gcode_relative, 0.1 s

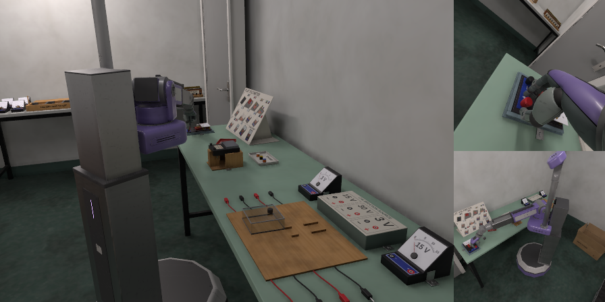R 628 509 46, 0 -2 -100, 67 74 -1, 25, tips 15 28 122, 24 67 123, 6 68 123, -8 30 75, -18 32 67. Base. Camera -778 -1274 606, 67 68 -31, 71 -71 -4

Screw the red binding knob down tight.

G91 G1 X0.0 Y0.0 Z0.0 A0.1 B0.1 C10.7 S24.3
